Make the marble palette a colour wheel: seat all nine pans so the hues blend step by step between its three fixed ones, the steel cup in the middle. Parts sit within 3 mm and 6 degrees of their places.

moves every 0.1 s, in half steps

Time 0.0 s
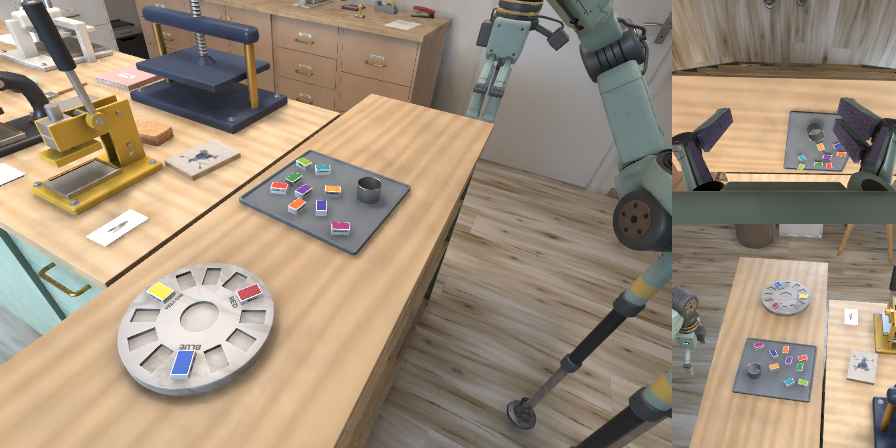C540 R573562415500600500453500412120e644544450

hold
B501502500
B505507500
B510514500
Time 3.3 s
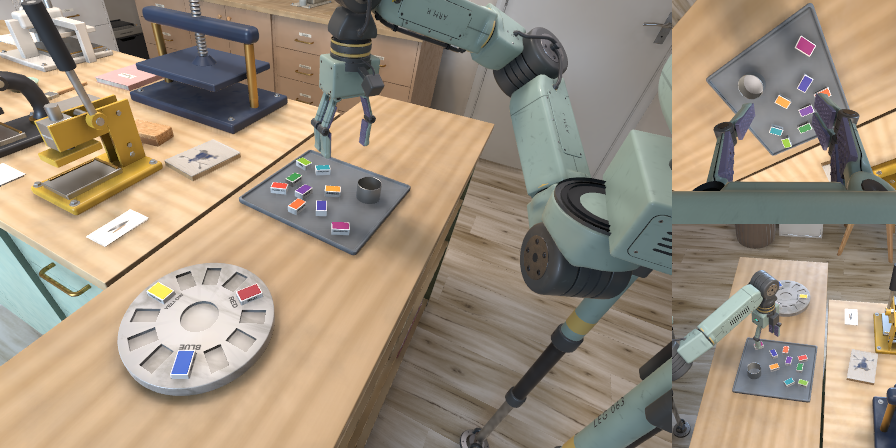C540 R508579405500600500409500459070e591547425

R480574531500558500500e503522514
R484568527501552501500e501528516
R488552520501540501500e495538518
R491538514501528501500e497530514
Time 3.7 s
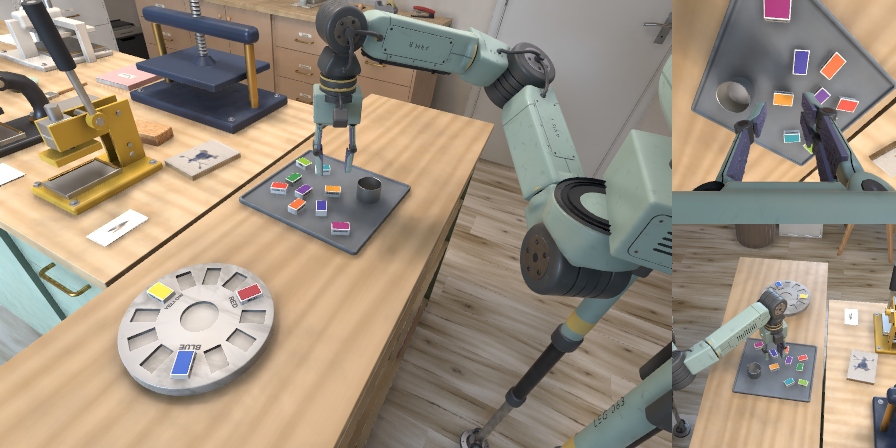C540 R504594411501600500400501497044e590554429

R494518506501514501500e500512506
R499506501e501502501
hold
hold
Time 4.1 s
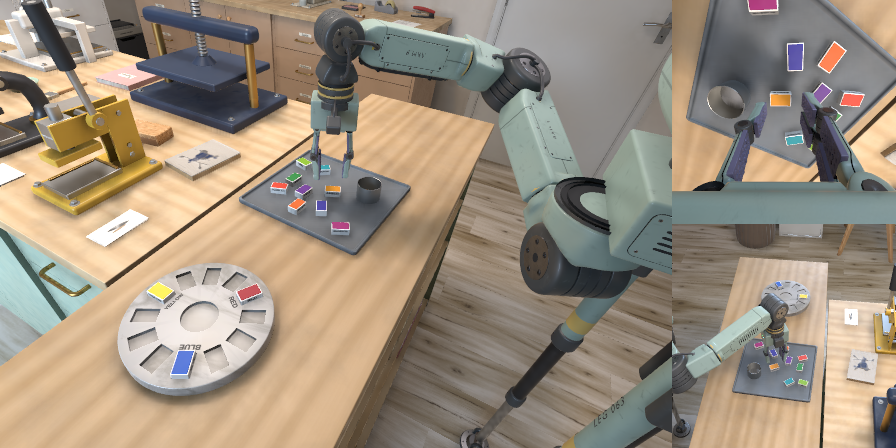C540 R504597412500600501400500504044e590555430

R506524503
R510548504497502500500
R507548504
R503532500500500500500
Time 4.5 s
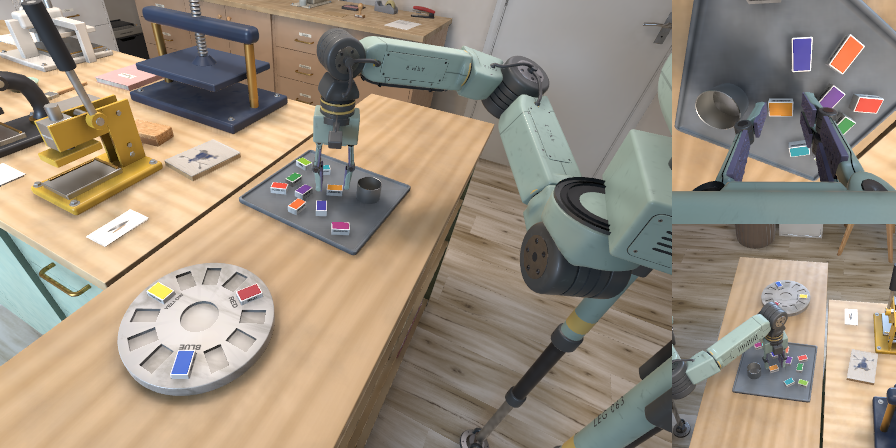C540 R505605413500600499400500505044e592559432

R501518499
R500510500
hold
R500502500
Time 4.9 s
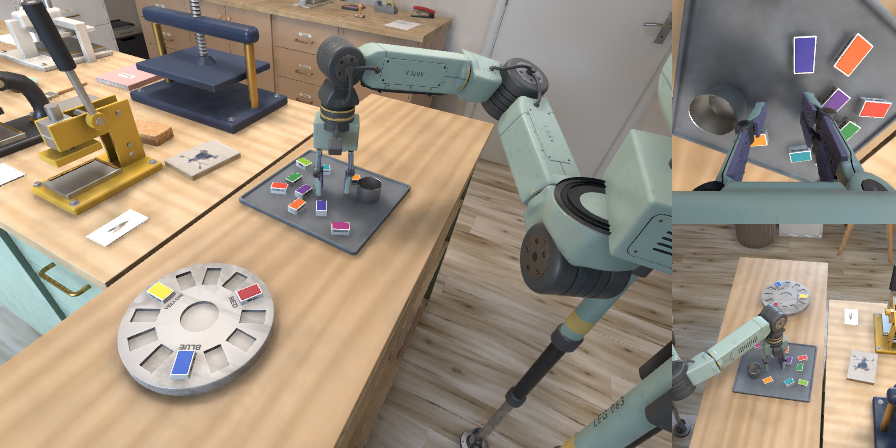C540 R505607413500600500400500504044e592560432

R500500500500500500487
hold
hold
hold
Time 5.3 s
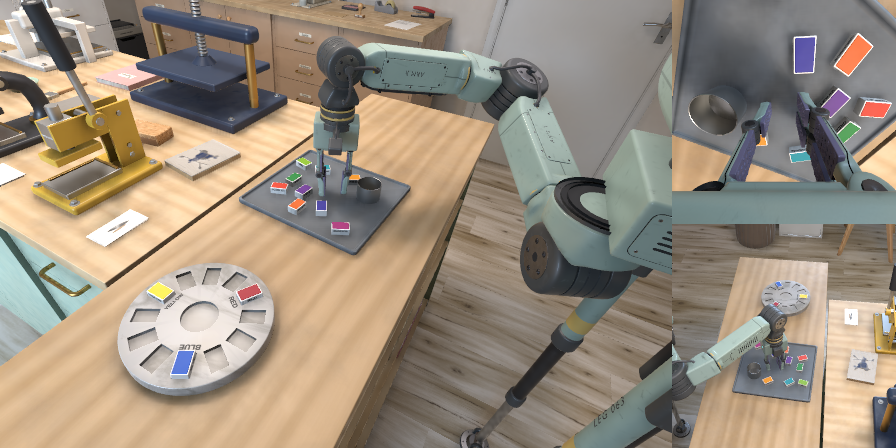C540 R505607413500600500400500504032e592560432

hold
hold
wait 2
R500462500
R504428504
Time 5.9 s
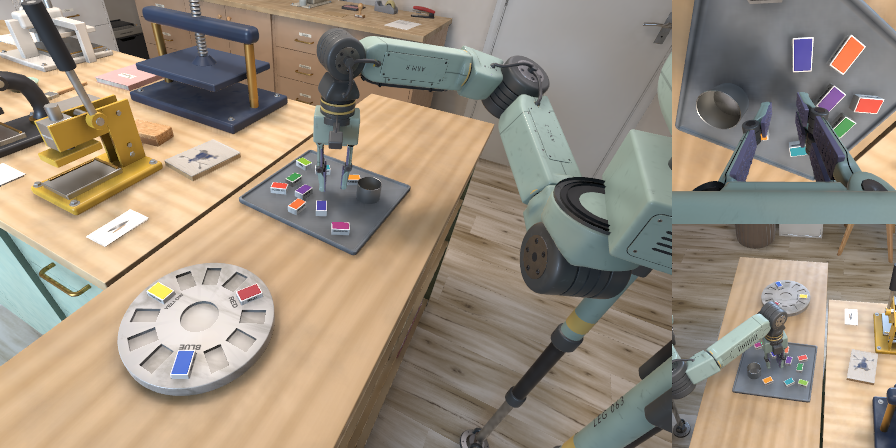C540 R505601413500600500400500504031e592559432

R526444530500494500500
R550486557500488500513
R553508560500486500500
R542512543500488500500
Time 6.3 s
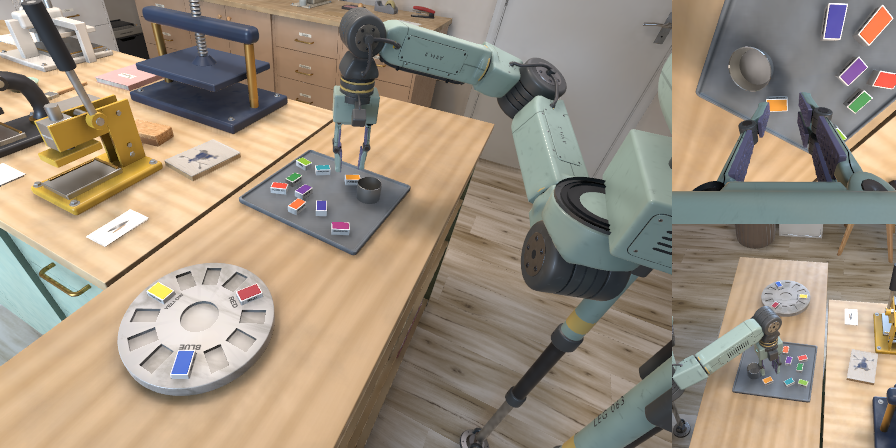C540 R513597422500600500400500497037e600560432

R521508522500492500500
hold
hold
hold
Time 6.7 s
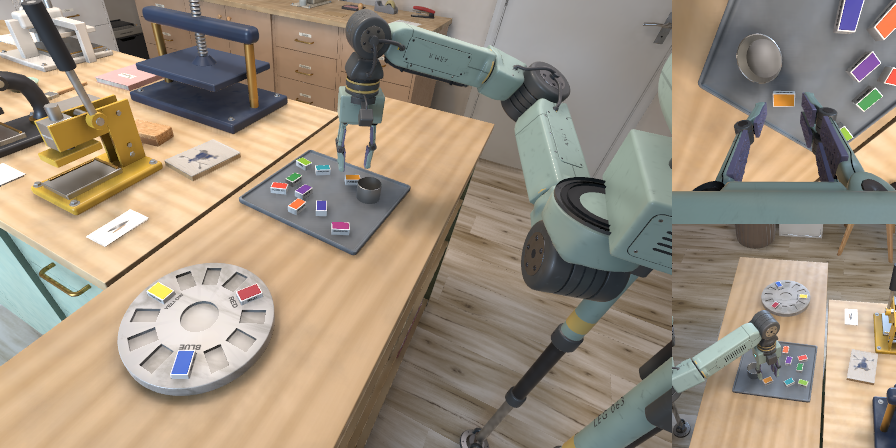C540 R516598425500600500400500494044e603562432

hold
hold
R500518500
R501534499501500499500
R501536499
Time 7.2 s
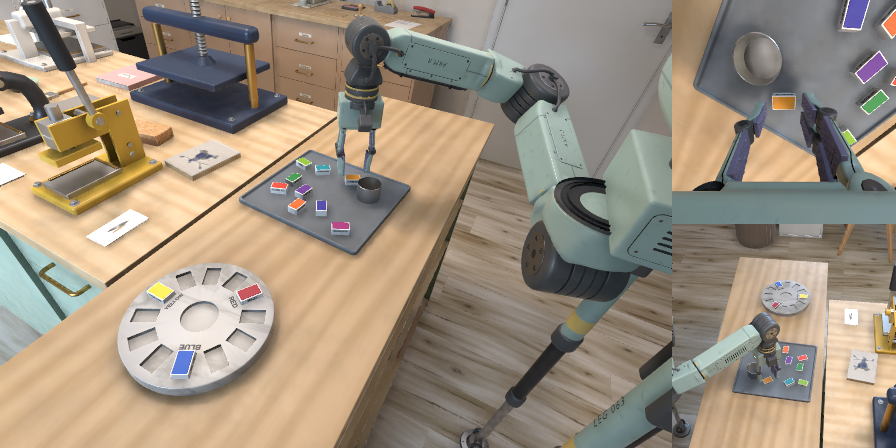C540 R516602425500600500400500494044e603563433

R499528499
R500520500
R500510500
R500504500
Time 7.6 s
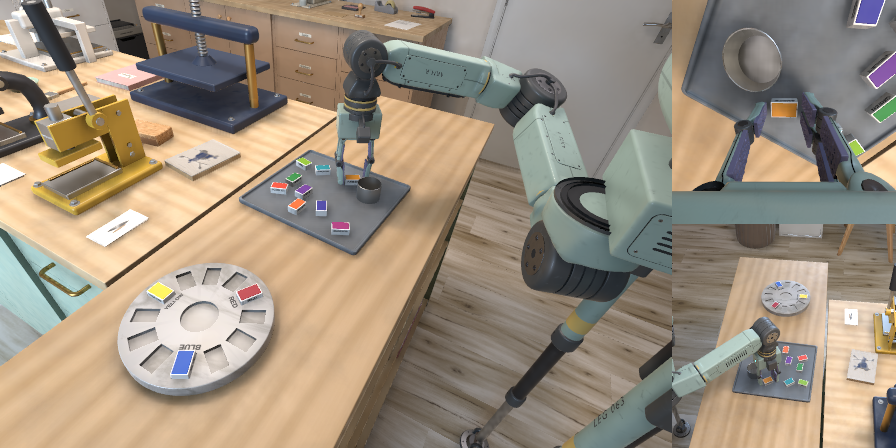C540 R516607425500600500400500494044e604565433

hold
R500500500500500500487
hold
hold
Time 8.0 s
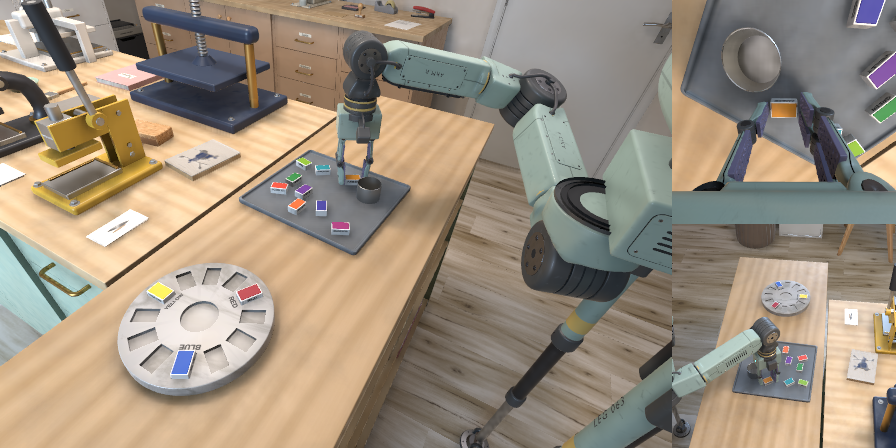C540 R516607425500600500400500494036e604565433

hold
hold
hold
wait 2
R500462500
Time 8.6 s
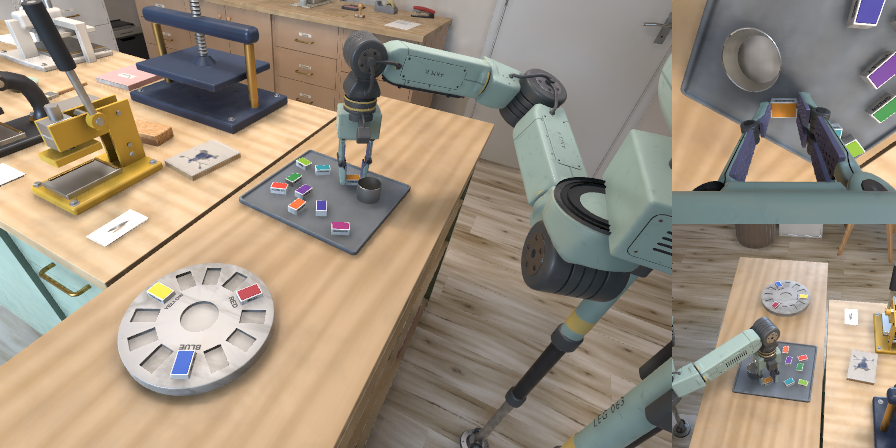C540 R516606425500600500400500494033e604565433

R496428496500502500500
R479442476500508500500e475458485
R460474453500516500500
R444494434500522500500
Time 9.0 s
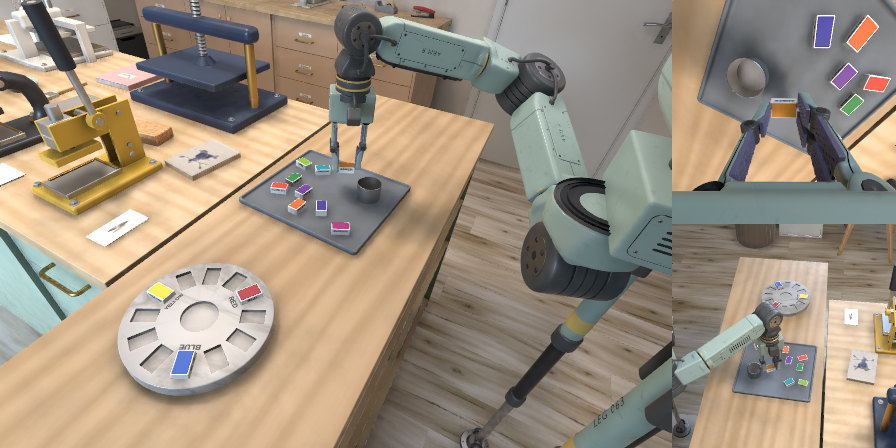C540 R510596418500600500400500502033e598557431

R435498424500528500500
R431500417500530500500
R429500415499532501500e412496487
R429500418499534501500e413502485
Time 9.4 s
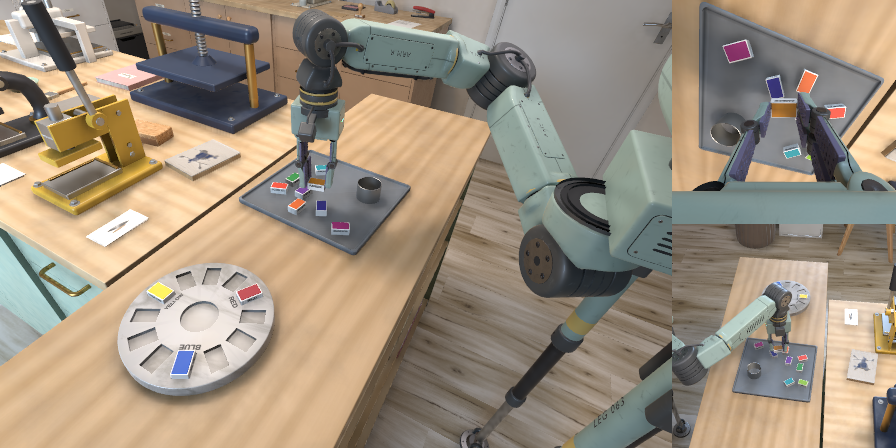C540 R495596400501600500403501525033e581553428

R430500420499534501500e411506480
R431500417501532501500e408508475
R431502417501532501500e413498465
R430500420499532501500e419492456
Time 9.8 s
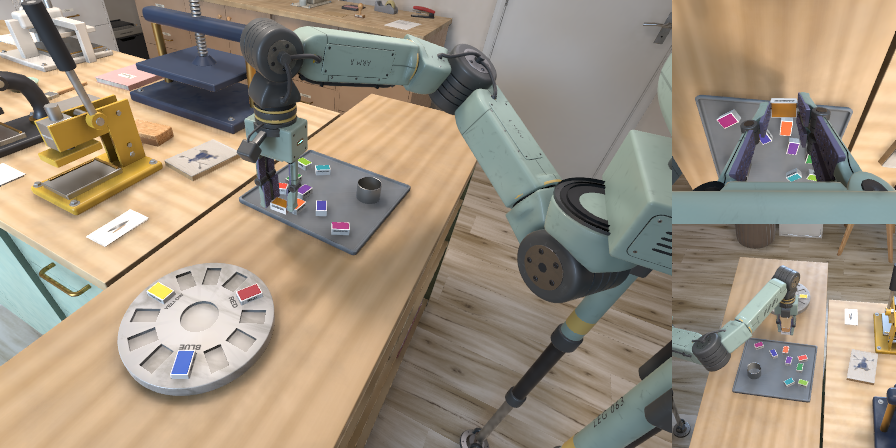C540 R479596382501600500412500548033e561553421

R432498421499532501500e414510458
R433500420500532503500e414512452
R432502418501532501500
R432500418500532500500
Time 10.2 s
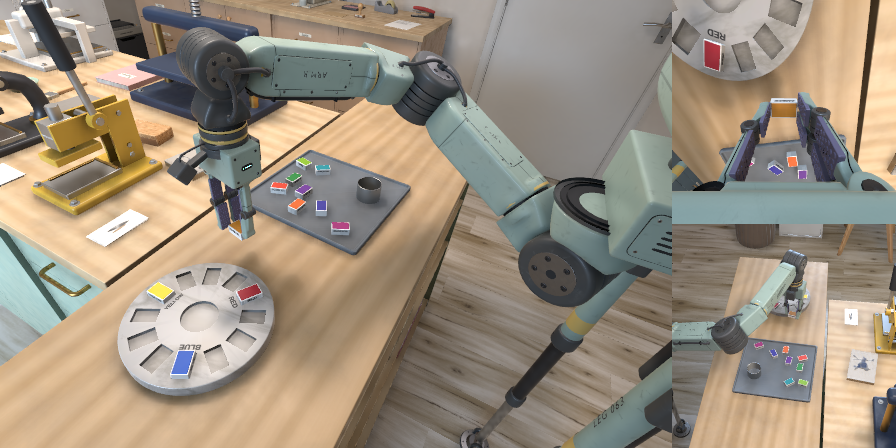C540 R464596364501600500427500568033e542554410

R430500420499532501500
R435506427500532503500
R442510431500528503500
R458518451500522503500
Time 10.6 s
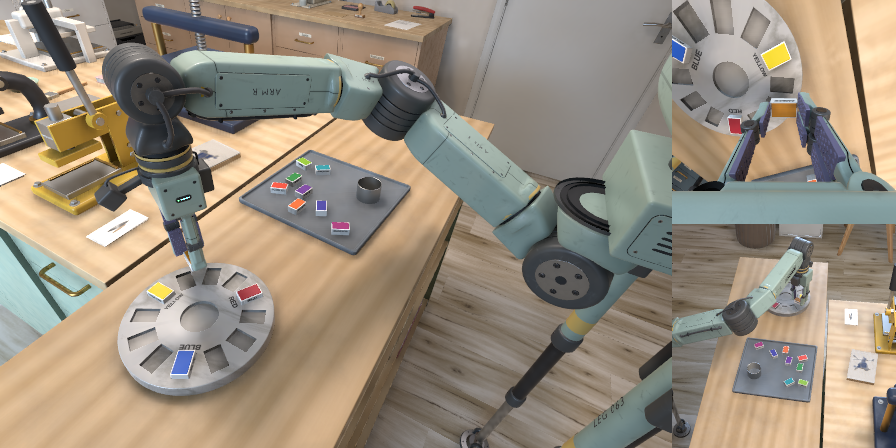C540 R452597350501600500442501581033e528554394

R472524471500516503500
R486518488
R497506497500502500500
hold
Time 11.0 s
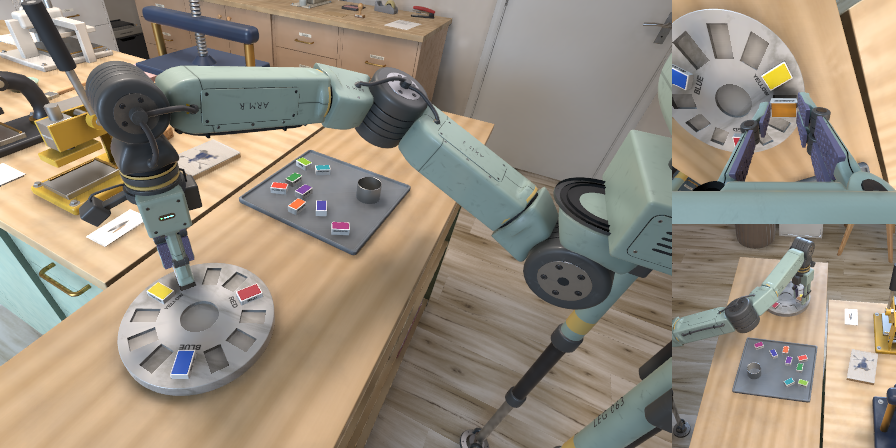C540 R448600346500600500448500586033e524556391

hold
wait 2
R499508501
R499516501
R499518501
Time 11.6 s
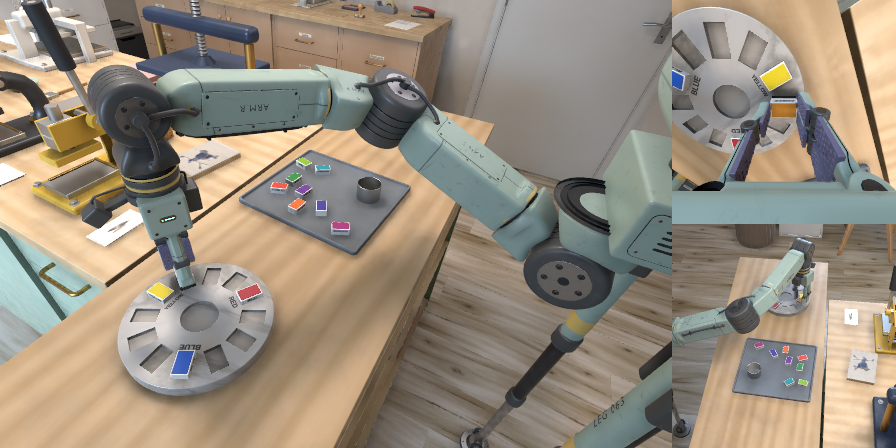C540 R448602346500600500448500586033e524556391

R500514500499500501500
R500512500
R500510500
hold
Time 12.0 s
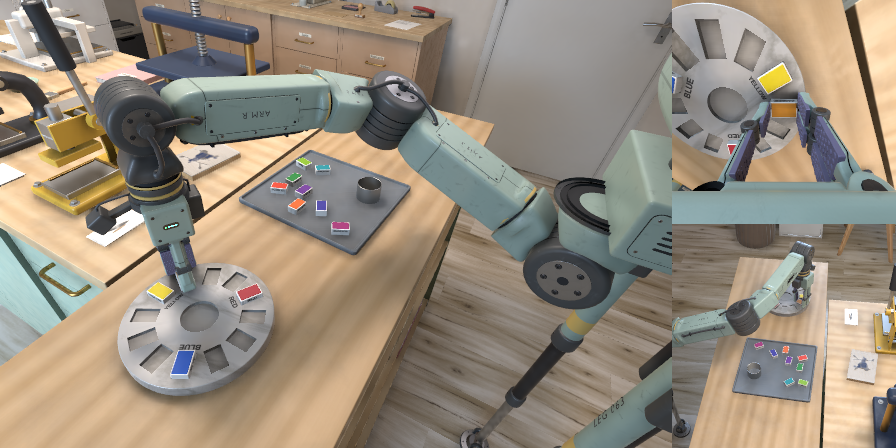C540 R448605346500600500448500586033e524557393

hold
R500500500500500500510
hold
hold
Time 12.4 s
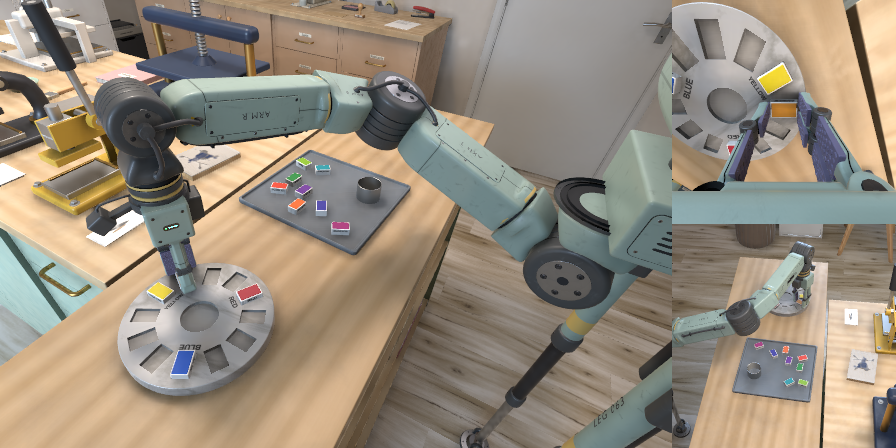C540 R448605346500600500448500586036e524558393

hold
hold
hold
R500480500
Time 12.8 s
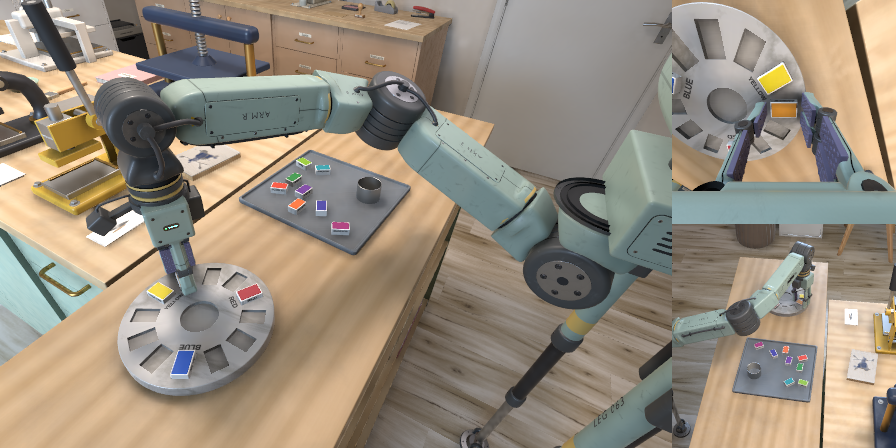C540 R448604346500600500448500586044e524558393

R501460504
R515464524500496500500
R532480550500492500487
R546494573500490500500
